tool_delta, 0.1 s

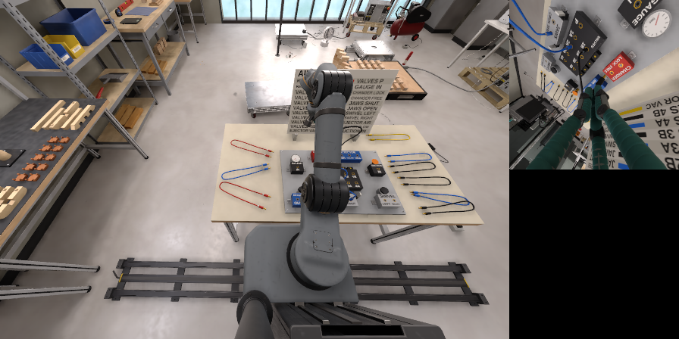R 370 629 602, 48 86 -18, -86 50 8, 6. Base. Head 0 57. Camera 841, 0 84 54, 100 0 0

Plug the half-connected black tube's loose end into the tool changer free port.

R484487511510500513494 B500500500
